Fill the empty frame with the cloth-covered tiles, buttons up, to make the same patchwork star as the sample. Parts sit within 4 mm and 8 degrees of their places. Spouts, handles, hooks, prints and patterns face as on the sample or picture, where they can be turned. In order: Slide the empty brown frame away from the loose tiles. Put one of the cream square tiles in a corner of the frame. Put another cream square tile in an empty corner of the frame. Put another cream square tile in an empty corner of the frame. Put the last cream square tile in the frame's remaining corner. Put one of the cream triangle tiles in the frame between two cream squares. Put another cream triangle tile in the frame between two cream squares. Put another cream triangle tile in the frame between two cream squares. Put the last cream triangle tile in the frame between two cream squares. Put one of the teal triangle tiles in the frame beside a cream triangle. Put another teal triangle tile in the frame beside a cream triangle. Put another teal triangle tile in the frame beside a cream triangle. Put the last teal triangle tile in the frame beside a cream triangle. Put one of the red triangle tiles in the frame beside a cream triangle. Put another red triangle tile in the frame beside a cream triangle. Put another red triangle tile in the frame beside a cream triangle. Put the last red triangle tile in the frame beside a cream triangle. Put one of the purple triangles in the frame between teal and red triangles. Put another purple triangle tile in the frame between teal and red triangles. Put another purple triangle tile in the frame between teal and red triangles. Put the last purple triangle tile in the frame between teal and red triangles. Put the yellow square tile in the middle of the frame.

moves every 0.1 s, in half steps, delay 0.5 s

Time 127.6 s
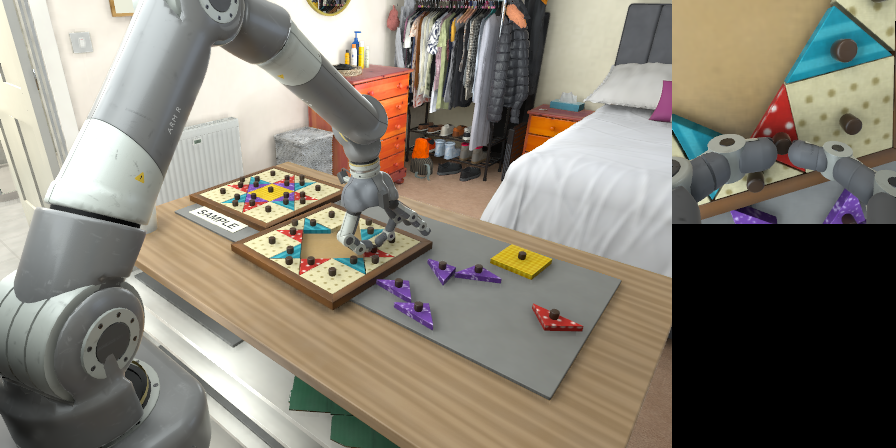C526 R521625474514599507586485548008t500482658i530614665m500514660r470615665e458506405

R503482499t500496500m500504500
R509466493501502498500t500498500i500504497m500504500r500504497
R536466471500508500500i500507495r500507495
R565476449500512500500i500507495r500508494
R588490434500516500500i500506496r500506495
R594498430500518500500i500505496
R596500429500520500500
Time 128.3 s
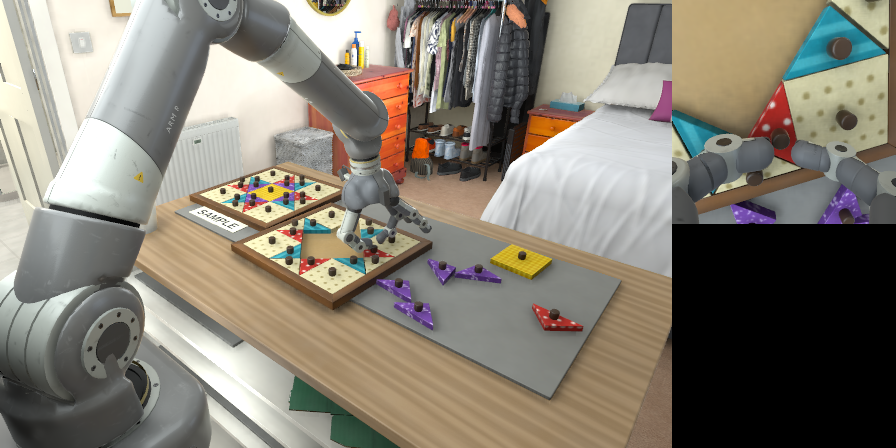C526 R522623474514599507586484548014t500479658i530614665m500517660r470615665e457505404

R596502429500520500500r500502498
R597504427500522500500
R597502427500522500500
R594502428500520500500
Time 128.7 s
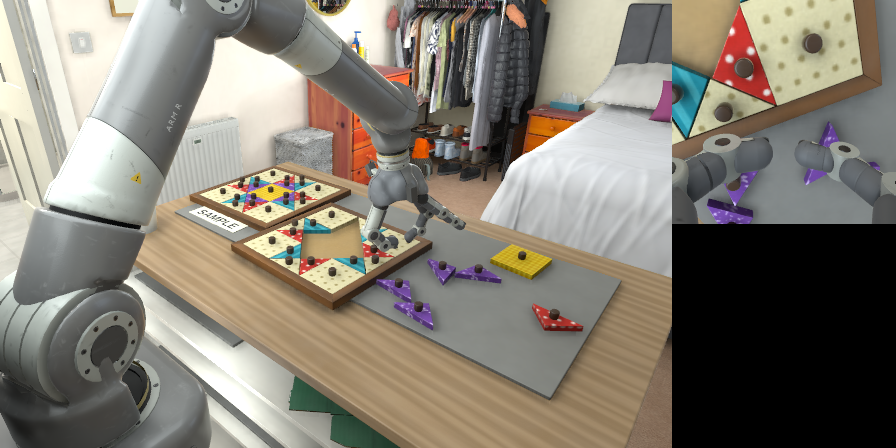C526 R539618460515599506592484537016t500479658i530623659m500519660r470623658e463504399

R594502428501520498500
R595502426501520498500
R594502428500520500500
R590506433500518500500
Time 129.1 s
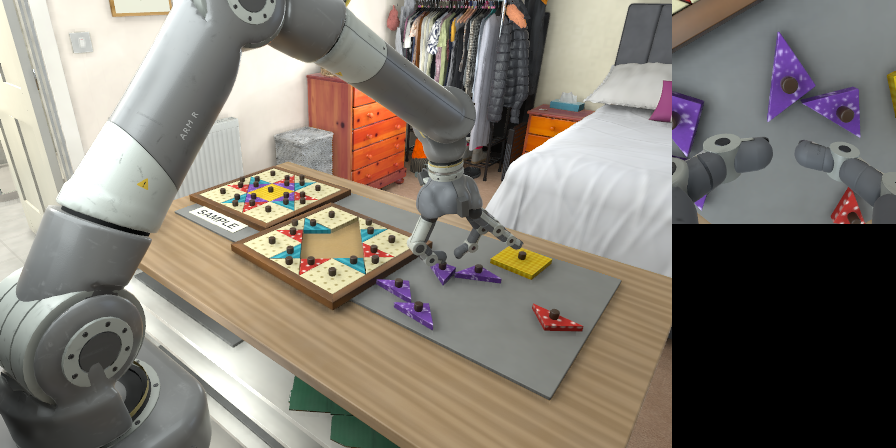C526 R558618446515599503596484523016t500479658i530624657m500519660r470623659e471506397

R579510442501514498500
R556514457501510498500
R532516476
R514514490501502498500
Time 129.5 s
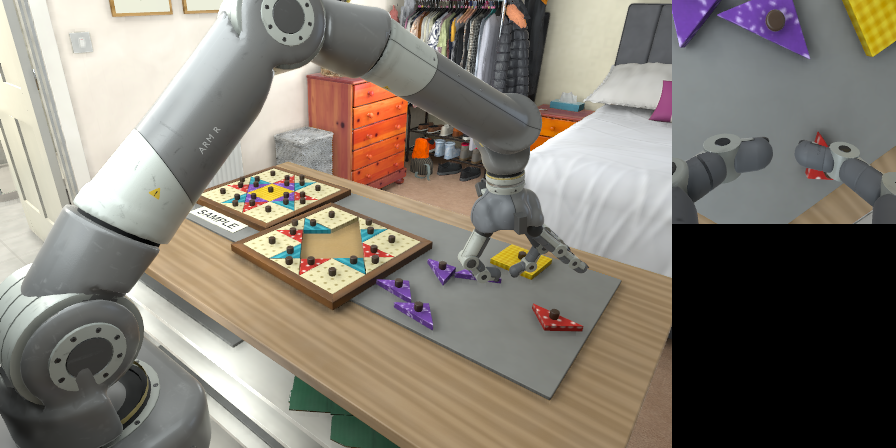C526 R582618427515599501599485506016t500479658i530624657m500519660r470623659e486514394

hold
hold
hold
R498514499
